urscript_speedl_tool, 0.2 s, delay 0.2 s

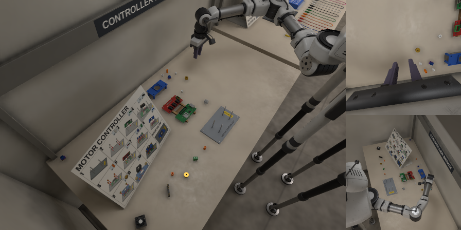R 157 744 926, 0 100 0, -60 0 -80, 28. Base. Camera 900, 2 83 56, 100 -2 0

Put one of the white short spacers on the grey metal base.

speedl(in_tool([-0.142, 0.107, 0.140, 0.00, 0.00, 0.00]), a=5)
rq_move(190)
set_base([0.000, 0.000, 0.00])
